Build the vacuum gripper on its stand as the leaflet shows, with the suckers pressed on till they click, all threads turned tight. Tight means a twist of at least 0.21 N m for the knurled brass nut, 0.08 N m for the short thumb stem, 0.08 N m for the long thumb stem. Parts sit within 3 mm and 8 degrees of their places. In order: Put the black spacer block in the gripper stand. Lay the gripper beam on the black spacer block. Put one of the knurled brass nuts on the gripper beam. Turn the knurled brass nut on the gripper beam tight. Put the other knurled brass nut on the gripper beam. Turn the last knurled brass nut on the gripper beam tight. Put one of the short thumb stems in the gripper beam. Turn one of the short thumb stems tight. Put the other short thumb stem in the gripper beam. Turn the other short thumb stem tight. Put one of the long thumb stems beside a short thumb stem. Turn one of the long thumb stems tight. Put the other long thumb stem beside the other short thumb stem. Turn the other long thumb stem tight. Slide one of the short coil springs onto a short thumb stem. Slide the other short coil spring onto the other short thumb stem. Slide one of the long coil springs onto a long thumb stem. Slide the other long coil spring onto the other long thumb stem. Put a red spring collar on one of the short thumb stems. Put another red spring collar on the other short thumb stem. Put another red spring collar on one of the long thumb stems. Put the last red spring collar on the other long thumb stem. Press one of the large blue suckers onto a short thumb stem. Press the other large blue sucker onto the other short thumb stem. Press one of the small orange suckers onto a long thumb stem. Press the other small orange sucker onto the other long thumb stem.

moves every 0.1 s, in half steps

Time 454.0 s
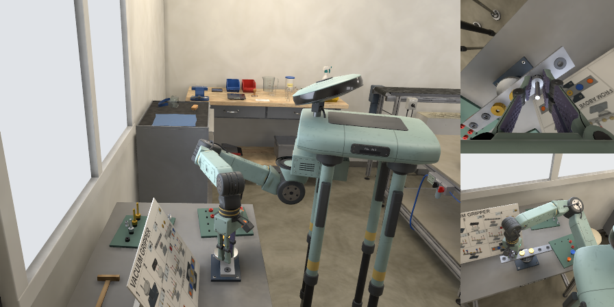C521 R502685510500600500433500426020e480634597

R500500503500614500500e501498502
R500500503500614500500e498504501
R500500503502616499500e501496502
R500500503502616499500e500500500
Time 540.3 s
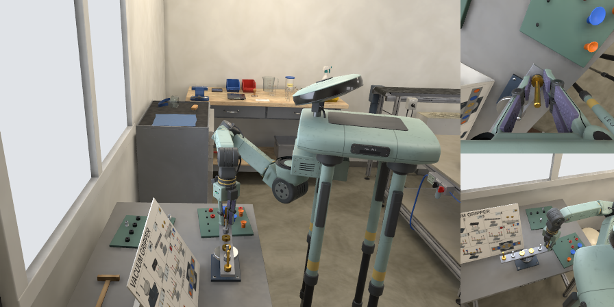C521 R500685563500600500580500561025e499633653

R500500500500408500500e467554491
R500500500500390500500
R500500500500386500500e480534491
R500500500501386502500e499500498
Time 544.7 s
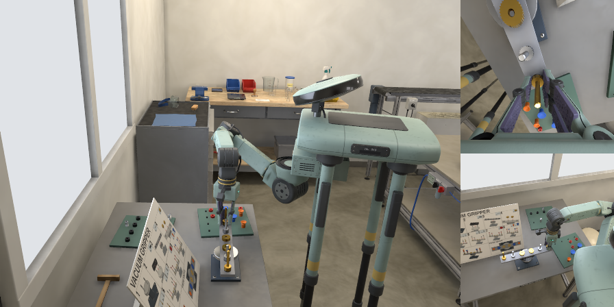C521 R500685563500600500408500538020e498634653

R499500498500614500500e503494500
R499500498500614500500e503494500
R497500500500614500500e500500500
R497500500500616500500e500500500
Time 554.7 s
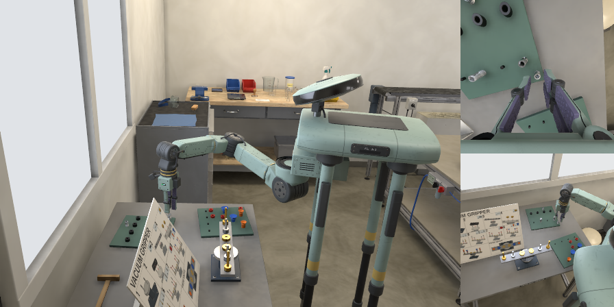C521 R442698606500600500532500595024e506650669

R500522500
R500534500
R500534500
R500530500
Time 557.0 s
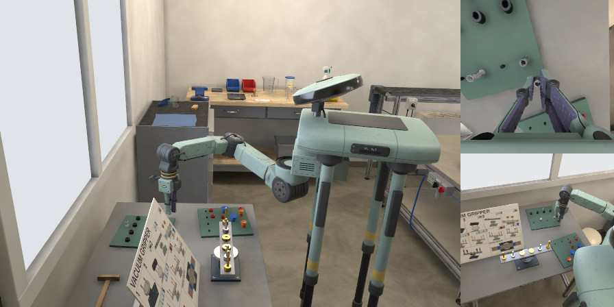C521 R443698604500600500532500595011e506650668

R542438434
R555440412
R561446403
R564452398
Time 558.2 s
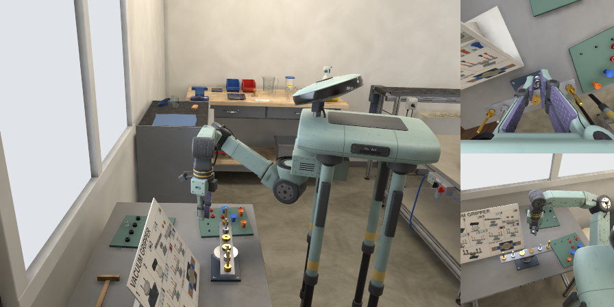C521 R482670543500600500532500595011e488628630

R568474392e473492389
R568476392e481490387
R561480403e488496395
R552486415e489508403
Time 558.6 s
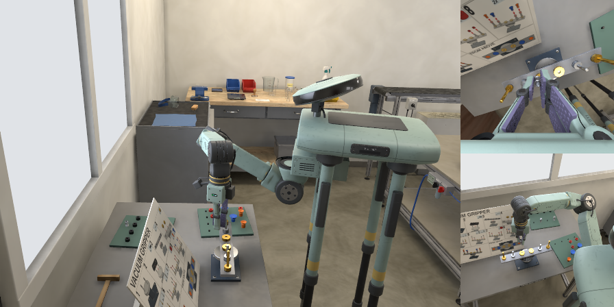C521 R496665521500600501532499595011e484626607

R540494435e495508427
R526500456e501500453
R517502473e502498473
R507502489
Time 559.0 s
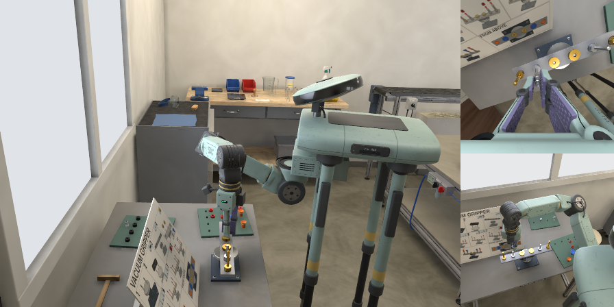C521 R502664510500600500532500595011e484627596

R502502496
hold
hold
hold
R498520501
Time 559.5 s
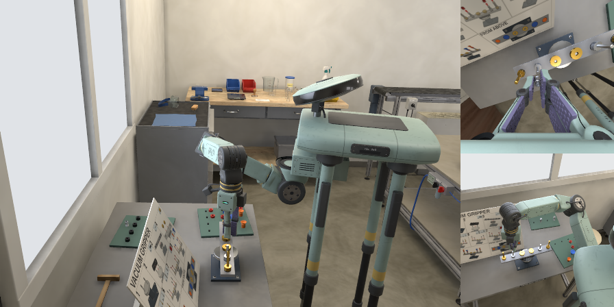C521 R503664510500600500532500595011e484627595

R496538501
R496542501
R499536498
R500540500
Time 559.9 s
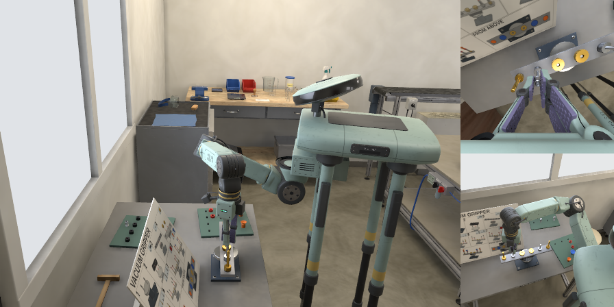C521 R502672510500600500532500595011e482630596

R500546500
R500544500
R500534500
R500520500
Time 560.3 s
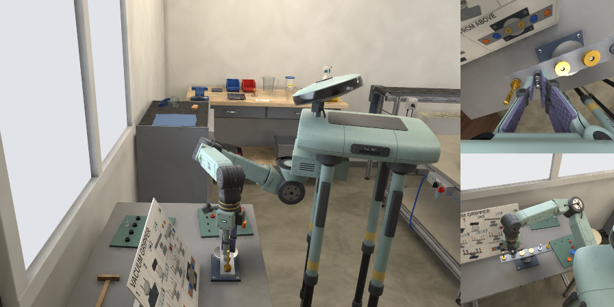C521 R502681510500600500532500595011e481633597

hold
hold
R500500500500500500511
hold
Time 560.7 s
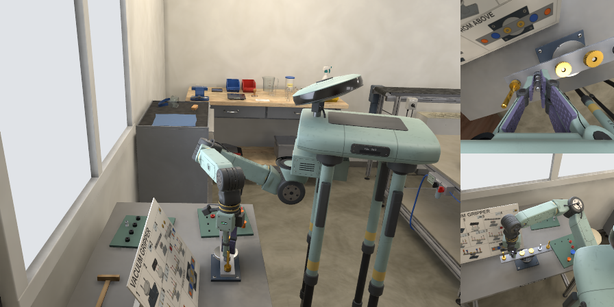C521 R502681510500600500532500595011e481633597

hold
hold
hold
hold
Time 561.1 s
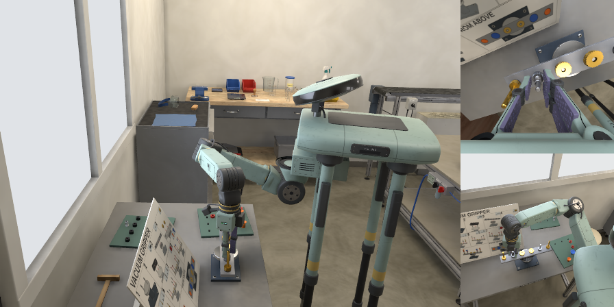C521 R502681510500600500532500595022e481633597

R500488500
R500474500
R500456500500500500503e506486495
R497446502500498500500e507484497
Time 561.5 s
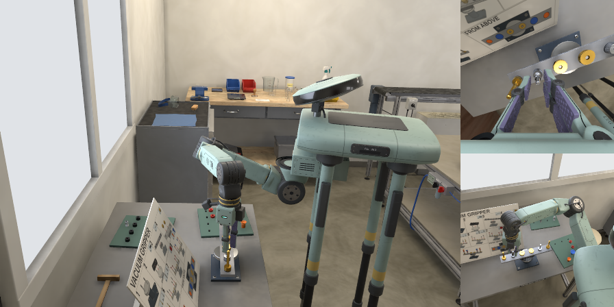C521 R502675510500600500532500595025e482632597

R483450514500496500500e506486508
R466462527501494502500
R441476547500490500500
R422486562500486500500
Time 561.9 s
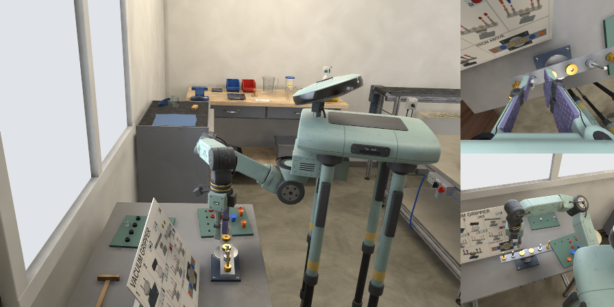C521 R493668517500600500526500597025e482630602

R406498575500486500500
R402504579500486500500e494532569
R398512581501486502500
R398516581501486502500e509510569
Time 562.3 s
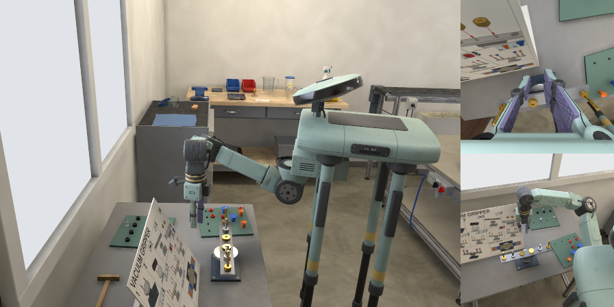C521 R472669533500600499516501599025e481637617

R400520580501486502500e514502563
R400520580501486502500
R402524579500486500500e509516547
R402528579501486502500e514504543
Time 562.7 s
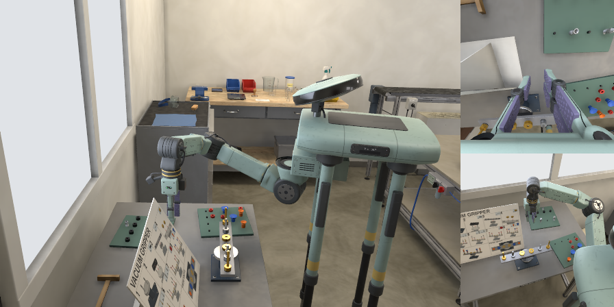C521 R451673550501600499506501600025e483639629

R402528579501486502500e511504532
R403530577501486502500
R402534579501486502500
R402538579501486502500
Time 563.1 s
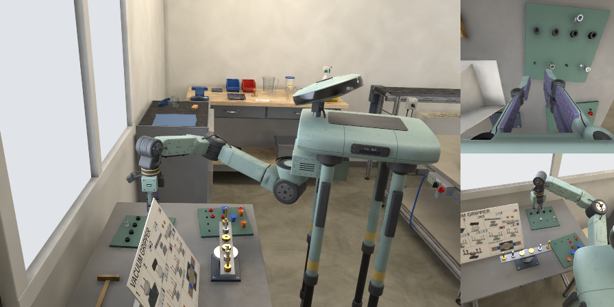C521 R433679565501600500497500600025e484642635

R405538576500486503500
R405542573500486503500
R408546571501486502500
R417548563501486502500
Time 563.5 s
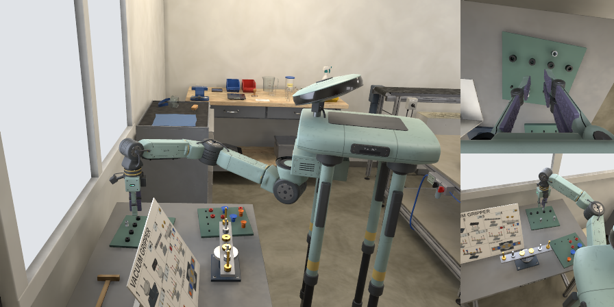C521 R411689582501600500485500599025e482647635

R432546552501486502500
R449544538500486503500
R469536519
R485526507501494502500
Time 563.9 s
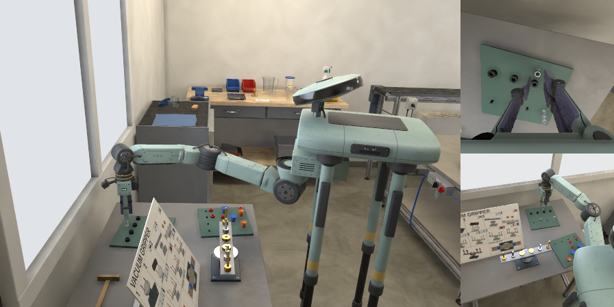C521 R402697589501600499478501597025e480652632

R494512499
R499504498
hold
hold
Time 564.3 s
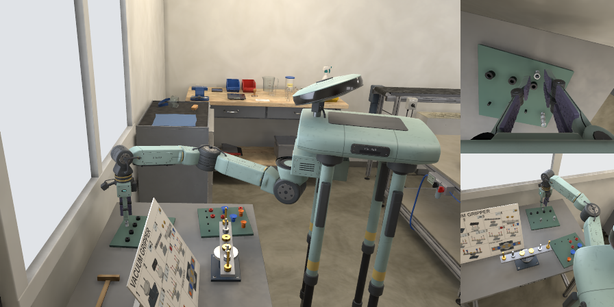C521 R402698590500600500476500597025e480653631

hold
R500510500
R502522499
R502534499
R500536500
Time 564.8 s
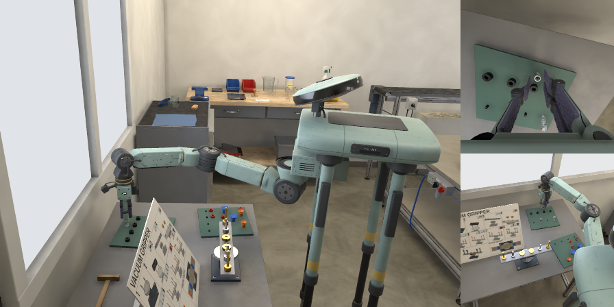C521 R402702589500600500476500597025e480654632

R500530500
R500520500
hold
hold
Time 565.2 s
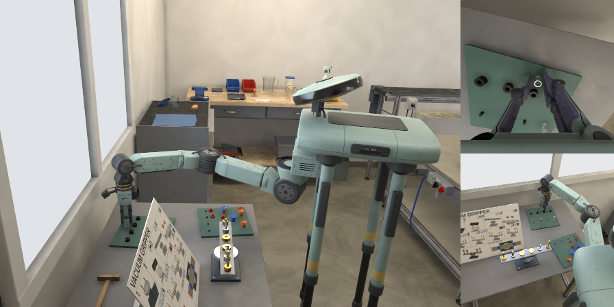C521 R402707589500600500476500597025e480657633

hold
R500500500498500501475
hold
hold
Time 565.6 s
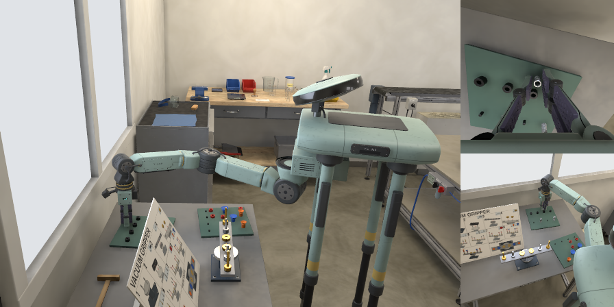C521 R402707589500600500477500597015e480657634

hold
hold
hold
hold
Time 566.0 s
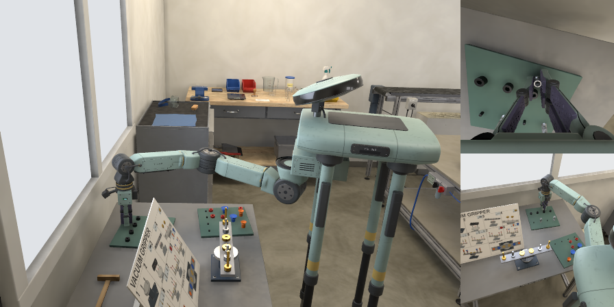C521 R402707589500600499476500597011e480657634

hold
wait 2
R500488500
R500476500
R506458498
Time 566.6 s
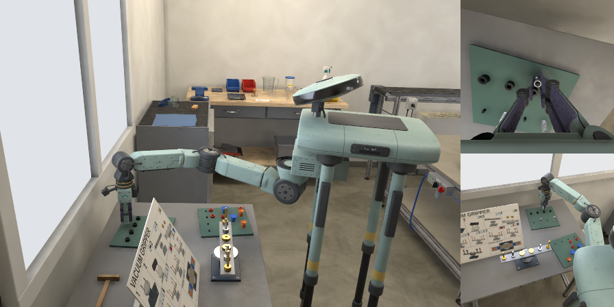C521 R402704589500600499476500597011e480656633

R515446493
R540438483
R566440473502500499500
R587438464
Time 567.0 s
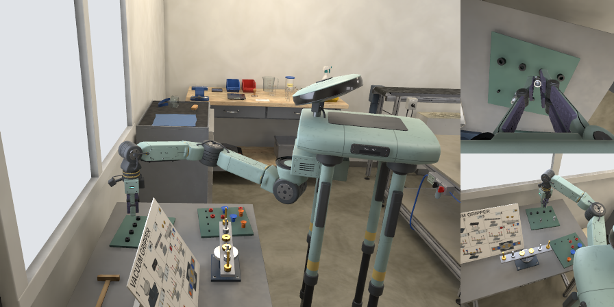C521 R410692586499600500476500597011e483649637

R598444460
R607450458e533452535
R609454457
R612456454
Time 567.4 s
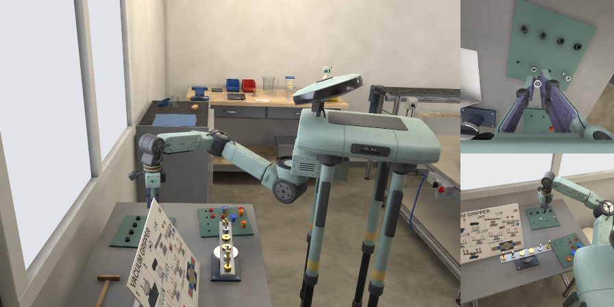C521 R434680576499600501476499597011e489640644

R612460454
R615464452
R615464454
R615466452e507484499
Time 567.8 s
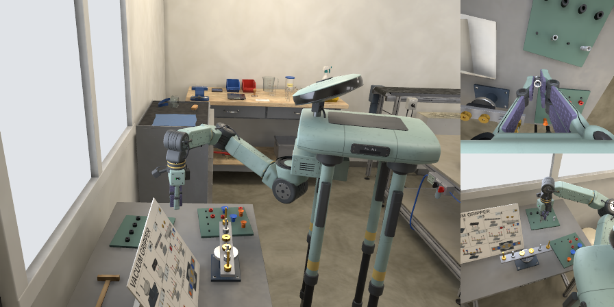C521 R458672567499600500476499597011e494634647

R615466452e504484492
R613470453e504478486
R613472453e506468482
R613476453e505466478
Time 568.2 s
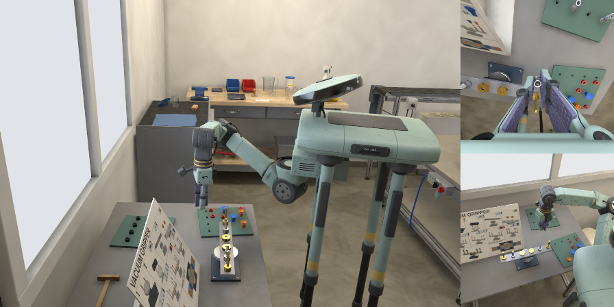C521 R481666557499600500476499597011e495628644

R602480457e496478473
R585486465e490488472
R567492472e493490475
R546498481e492498481
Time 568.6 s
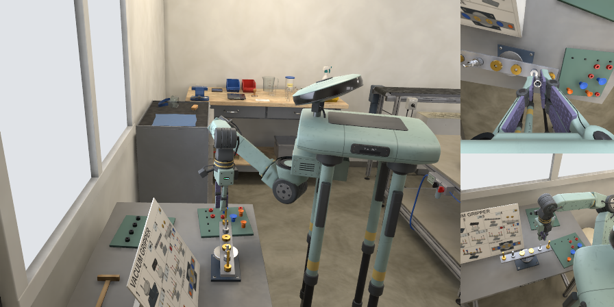C521 R498664551499600500476499597011e495624639

R527504489e487508487
R511504494e489510493
hold
hold
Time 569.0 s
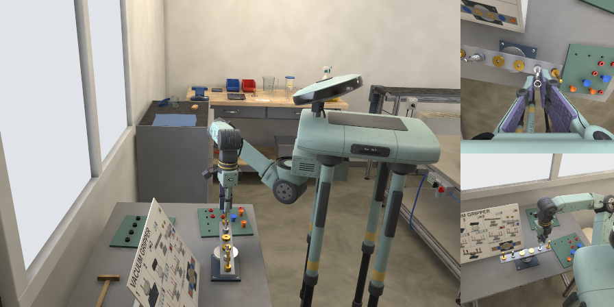C521 R500664550500600500476500597011e493625637

R500498500
hold
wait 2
R503520500
R503538500
